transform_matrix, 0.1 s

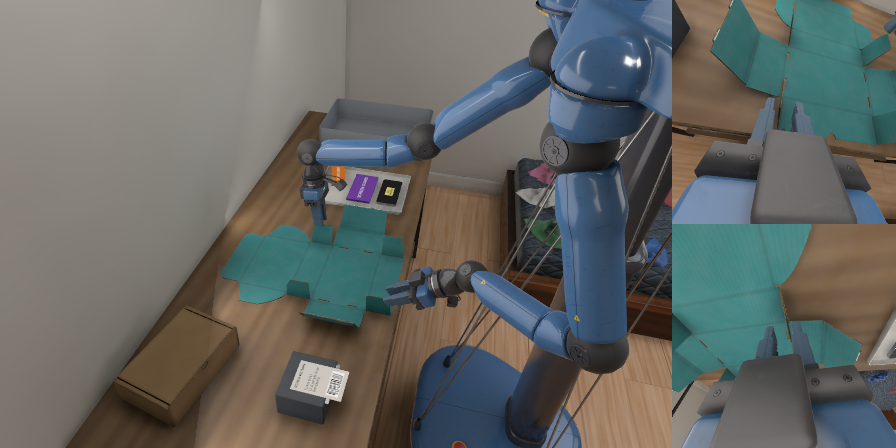R 622 -136 96, -14 6 -99, 0 -100 -7, 24. L 359 109 84, 82 -3 -57, 1 -100 7, 27. Base. Camera 277 969 1004, 20 -75 -63, -96 -26 1
right matrix: 0.990 0.003 -0.140 0.622 0.012 -0.998 0.065 -0.136 -0.139 -0.066 -0.988 0.096; gripper: 0.024
left matrix: 0.569 0.007 0.822 0.359 0.061 -0.998 -0.034 0.109 0.820 0.070 -0.568 0.084; gripper: 0.027
base: 0.000 0.000 0.000

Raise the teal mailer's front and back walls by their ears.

right matrix: 0.990 0.004 -0.141 0.619 0.013 -0.998 0.065 -0.134 -0.140 -0.066 -0.988 0.075; gripper: 0.021
left matrix: 0.571 0.009 0.821 0.376 0.063 -0.997 -0.033 0.109 0.819 0.070 -0.570 0.072; gripper: 0.022
